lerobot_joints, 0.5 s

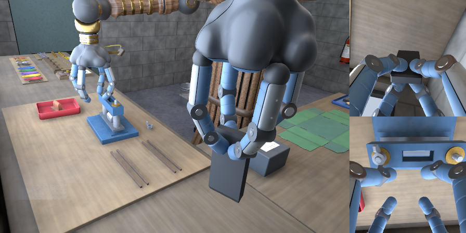R joints 20 83 -86 90 83 -94 29, 702 19 1021, -1 0 -100, 76 64 0, 62, tips 0 -39 178, 43 0 179, 0 43 179, -43 0 179. L joints 7 99 85 54 -94 -100 -91, 745 682 1192, 0 -1 -100, -88 47 0, 17, tips 0 18 178, 17 3 177, -4 -18 178, -19 -4 177. Torso joints 358. Base. Camera 990 857 1362, -56 -70 -44, -80 60 7
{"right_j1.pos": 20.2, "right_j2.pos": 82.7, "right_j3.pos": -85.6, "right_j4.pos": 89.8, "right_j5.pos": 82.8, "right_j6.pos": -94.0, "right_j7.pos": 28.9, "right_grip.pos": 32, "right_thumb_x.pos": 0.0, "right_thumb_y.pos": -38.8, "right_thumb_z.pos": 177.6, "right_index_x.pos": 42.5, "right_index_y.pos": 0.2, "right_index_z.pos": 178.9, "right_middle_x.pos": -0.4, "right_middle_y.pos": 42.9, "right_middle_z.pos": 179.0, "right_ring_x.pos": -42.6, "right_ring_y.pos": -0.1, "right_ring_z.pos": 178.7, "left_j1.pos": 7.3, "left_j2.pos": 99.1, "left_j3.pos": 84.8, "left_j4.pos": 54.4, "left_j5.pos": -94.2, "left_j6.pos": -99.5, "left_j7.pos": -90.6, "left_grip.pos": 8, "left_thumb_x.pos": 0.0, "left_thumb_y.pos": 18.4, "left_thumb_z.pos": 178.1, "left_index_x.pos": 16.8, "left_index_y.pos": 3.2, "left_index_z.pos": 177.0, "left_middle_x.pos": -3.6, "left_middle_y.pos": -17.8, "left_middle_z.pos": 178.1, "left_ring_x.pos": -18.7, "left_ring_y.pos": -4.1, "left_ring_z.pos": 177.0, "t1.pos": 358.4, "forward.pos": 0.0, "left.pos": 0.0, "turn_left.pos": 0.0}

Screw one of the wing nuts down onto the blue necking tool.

{"right_j1.pos": 20.5, "right_j2.pos": 82.4, "right_j3.pos": -85.5, "right_j4.pos": 94.1, "right_j5.pos": 82.2, "right_j6.pos": -94.7, "right_j7.pos": 31.3, "right_grip.pos": 33, "right_thumb_x.pos": 0.0, "right_thumb_y.pos": -43.5, "right_thumb_z.pos": 180.0, "right_index_x.pos": 41.5, "right_index_y.pos": 0.2, "right_index_z.pos": 178.9, "right_middle_x.pos": -0.4, "right_middle_y.pos": 41.4, "right_middle_z.pos": 178.9, "right_ring_x.pos": -41.6, "right_ring_y.pos": -0.1, "right_ring_z.pos": 178.7, "left_j1.pos": 7.3, "left_j2.pos": 99.2, "left_j3.pos": 84.8, "left_j4.pos": 54.5, "left_j5.pos": -94.2, "left_j6.pos": -99.6, "left_j7.pos": -90.7, "left_grip.pos": 1, "left_thumb_x.pos": -3.0, "left_thumb_y.pos": 2.4, "left_thumb_z.pos": 169.0, "left_index_x.pos": 1.5, "left_index_y.pos": -10.6, "left_index_z.pos": 167.9, "left_middle_x.pos": 11.3, "left_middle_y.pos": 2.2, "left_middle_z.pos": 166.0, "left_ring_x.pos": -1.7, "left_ring_y.pos": 11.0, "left_ring_z.pos": 166.1, "t1.pos": 358.6, "forward.pos": 0.1, "left.pos": -0.2, "turn_left.pos": -0.1}
